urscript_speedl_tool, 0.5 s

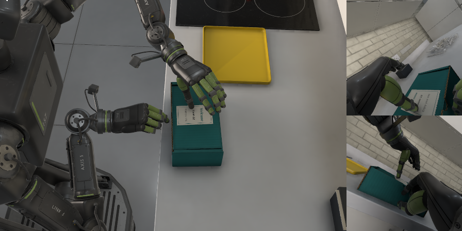R -29 979 683, 76 64 11, 65 -76 -6, 7, tips 15 31 124, 15 62 125, 6 44 74, -10 40 66, -21 39 60. L 78 898 675, 38 76 -53, -44 65 62, 96, tips 15 12 123, 21 -104 125, 4 -106 125, -13 -107 121, -28 -102 103. Base. Camera 1023, 0 81 59, 100 0 0

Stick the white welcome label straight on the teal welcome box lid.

speedl(in_tool([0.000, 0.000, 0.000, 0.00, 0.00, 0.00]), a=5) # right
rq_move(236) # right
set_thumb([0.000, 0.000, 0.000]) # right
set_index([0.000, 0.000, 0.000]) # right
set_middle([0.000, 0.000, 0.000]) # right
set_ring([0.000, 0.000, 0.000]) # right
set_little([0.000, 0.000, 0.000]) # right
speedl(in_tool([0.055, 0.029, -0.024, 0.00, 0.00, 0.00]), a=5) # left
rq_move(0) # left
set_thumb([-0.001, 0.001, 0.000]) # left
set_index([0.000, 0.000, 0.000]) # left
set_middle([0.000, 0.000, 0.000]) # left
set_ring([0.000, 0.000, 0.000]) # left
set_little([0.000, 0.000, 0.000]) # left
set_base([0.000, 0.000, 0.000])
